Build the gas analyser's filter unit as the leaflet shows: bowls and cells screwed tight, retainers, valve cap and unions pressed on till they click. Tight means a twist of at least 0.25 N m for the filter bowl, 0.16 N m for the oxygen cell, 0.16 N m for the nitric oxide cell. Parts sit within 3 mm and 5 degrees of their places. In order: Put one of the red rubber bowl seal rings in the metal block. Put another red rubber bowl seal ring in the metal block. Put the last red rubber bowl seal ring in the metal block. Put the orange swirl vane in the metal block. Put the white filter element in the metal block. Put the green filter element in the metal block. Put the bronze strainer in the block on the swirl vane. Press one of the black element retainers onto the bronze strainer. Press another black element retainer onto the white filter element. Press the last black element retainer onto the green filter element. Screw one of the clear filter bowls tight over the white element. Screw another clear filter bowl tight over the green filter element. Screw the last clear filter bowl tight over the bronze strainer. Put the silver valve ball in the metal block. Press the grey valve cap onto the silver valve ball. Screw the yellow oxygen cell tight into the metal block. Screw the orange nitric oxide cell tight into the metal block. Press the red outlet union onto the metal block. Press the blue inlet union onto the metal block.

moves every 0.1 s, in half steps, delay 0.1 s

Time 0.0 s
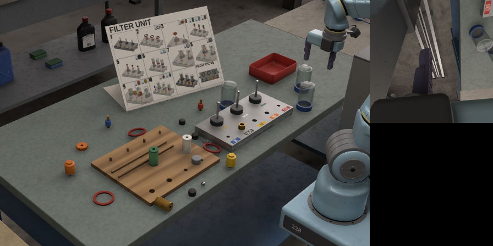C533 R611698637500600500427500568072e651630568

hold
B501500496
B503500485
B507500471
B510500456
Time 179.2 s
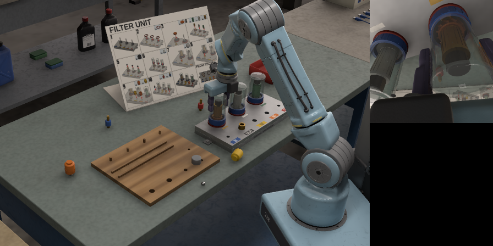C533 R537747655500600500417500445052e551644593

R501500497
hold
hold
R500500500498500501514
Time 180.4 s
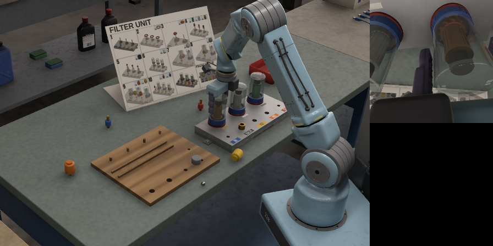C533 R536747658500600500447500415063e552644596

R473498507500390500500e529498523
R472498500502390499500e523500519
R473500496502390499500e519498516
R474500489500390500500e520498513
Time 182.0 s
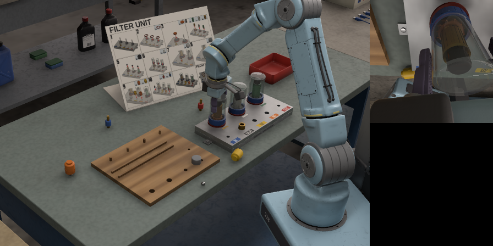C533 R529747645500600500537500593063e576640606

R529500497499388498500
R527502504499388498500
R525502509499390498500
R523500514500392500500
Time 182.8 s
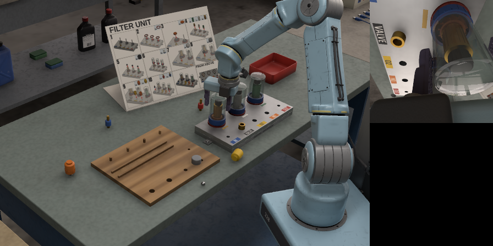C533 R539747649500600500405500530063e592643615

R500502526499396498500e545540549
R497502525499406498500e554550558
R496500521500422500495e537538543
R492500512500448500500
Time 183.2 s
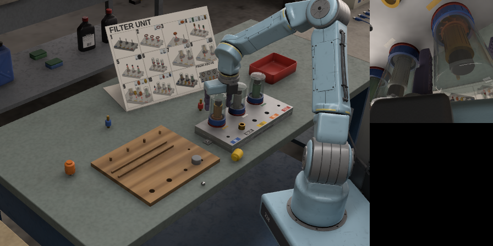C533 R539747655500600500409500459063e601650624

R494500502500480500482
R497500497
hold
R502500495500522500500
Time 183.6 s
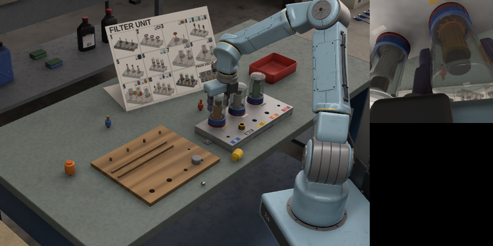C533 R537747655499600500417500444053e602653627

R504500490500552500500
R504500483500578500500e468468463
R502500478500596500500e451456447
R497500477500602500500e453462452
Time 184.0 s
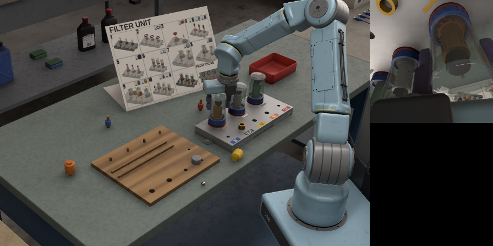C533 R538747653500600500401500485052e599649623

R494500479501604502500
R489498478501606502500
R484498483501604502500
R481498486501606502500
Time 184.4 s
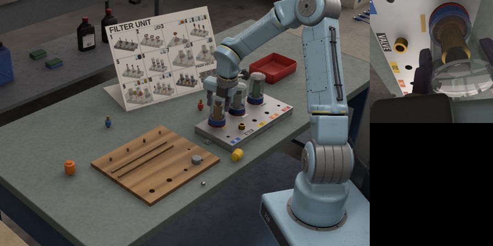C533 R537747648500600499420501560052e591643615

R478498489501608502500
R476498494503608501500
R474498500503610501500
R474498504503610501500e466498486
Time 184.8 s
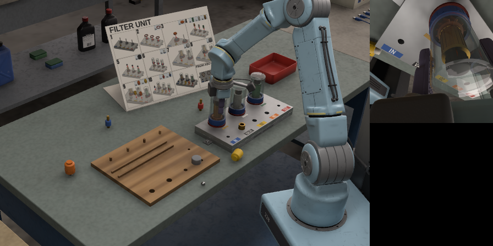C533 R533747645501600499488501599052e582640609

R476498510503612501500
R478498515503610501500
R482498520503610501500
R486498523503612501500
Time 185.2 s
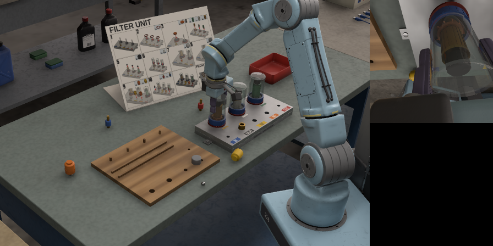C533 R528747646500600499565501576052e574641606

R489498526503612501500
R496498527503610501500
R500498528503610501500e476506494
R507498527503610501500e478504494
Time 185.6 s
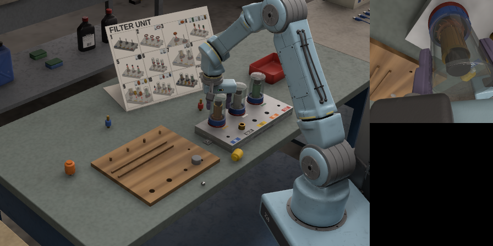C533 R525747651500600499600500503052e567642604

R510498526503610501500e477504492
R516498524502610499500e478504489
R521498520502610499500
R523498514502610499500
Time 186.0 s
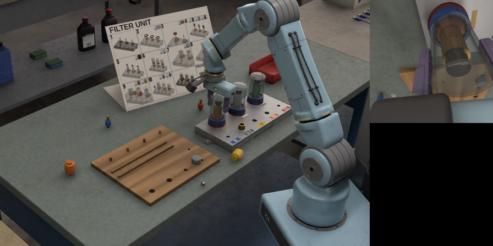C533 R527748656500600499569499428052e562643603

R526498511502608499500
R526498505502610499500
R526498500500610500500
R526498494500610500500e481498480
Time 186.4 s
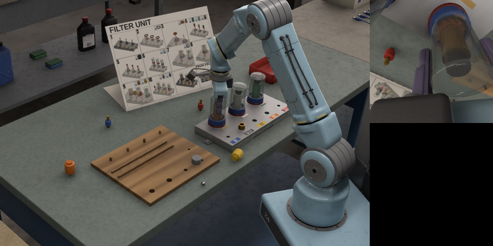C533 R532747658500600500493499400052e557644600

R524498490500610500500e482498477
R521498487500604500500e480500476
R514498486500586500500
R509498490500562500500
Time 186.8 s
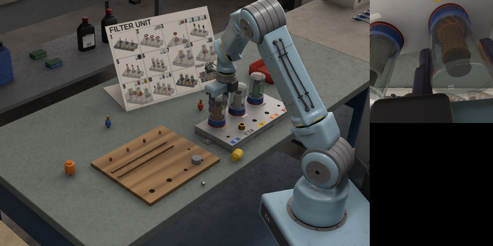C533 R537747656500600500425500434052e552644595

R504498494500530500500
hold
R502498499500506500500
hold
R502498499500506500514
R503498501500506500509
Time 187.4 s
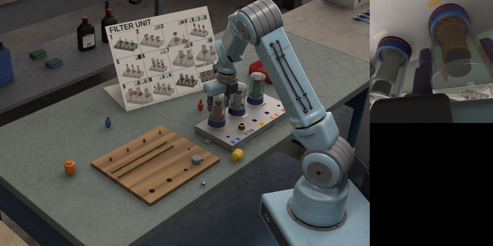C533 R537747655500600500414500449052e550644593

R503498501
hold
hold
hold
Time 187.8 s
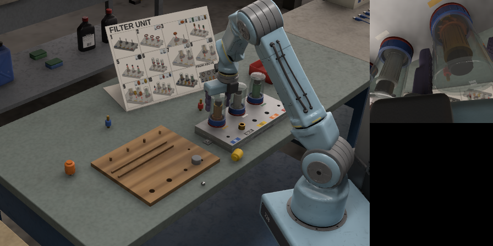C533 R538747655500600500413500451061e550644592

hold
R500482500
R500462500
R502438499
R500426496500496500464
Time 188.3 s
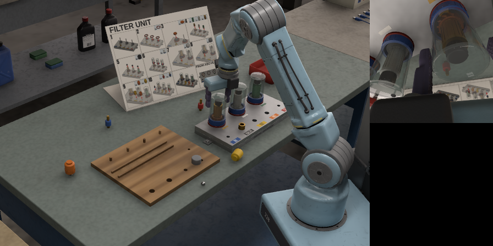C533 R538741655500600500413500451061e551643591

R495446483500482500500
R490478463501464502500
R479498437503438503500
R475500415506416504500
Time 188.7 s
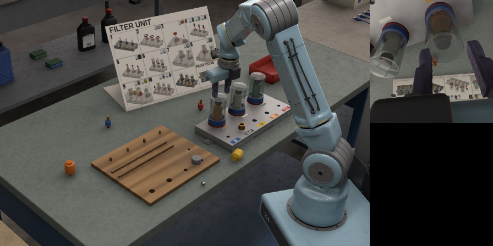C533 R536732650499600501425500434033e557637584

R469500402504406505500
R467500395502400506500
R466500393500400506500
R466502393500402506500
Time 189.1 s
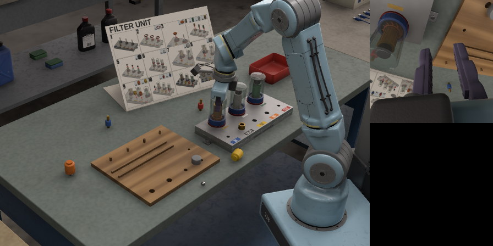C533 R530732628494600501486500401025e567630575

R467516390499402507500
R468534388497400508500e508496493
R468564388496402506500e478506509
R468588388495402504500e446520522
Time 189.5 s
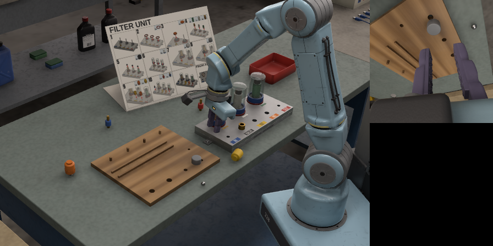C533 R523737603490599493558500418025e573628570

R469600392494408502500
R477596404494418502500
R486572432494442502500
R492544464496470501500
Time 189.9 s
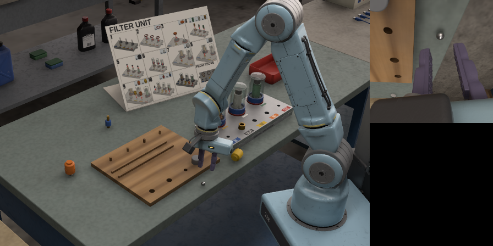C533 R518758581496599484595499470025e559634575

R499518487498488501500
hold
R500500500
hold
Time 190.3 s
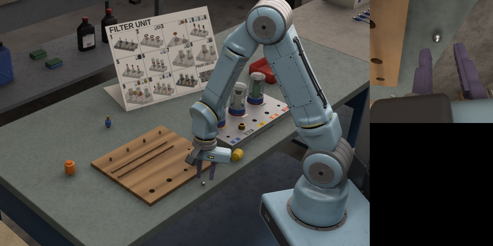C533 R518762578497598483598500479025e553637577

hold
R500500500500496500500
R500500500500490500500
R498502501500486500500
R497502499500486500500
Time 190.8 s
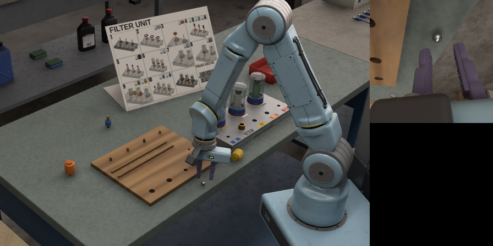C533 R518762578497598483598500482025e553637577

hold
hold
hold
R501512502
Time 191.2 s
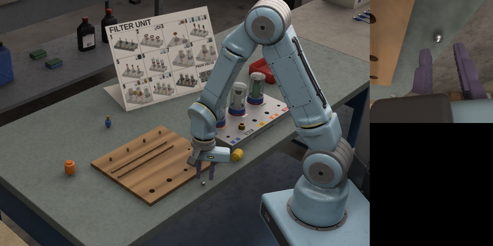C533 R518762578498598482599500488025e553637578

R503522501
R504526500
R506524498
R504516499
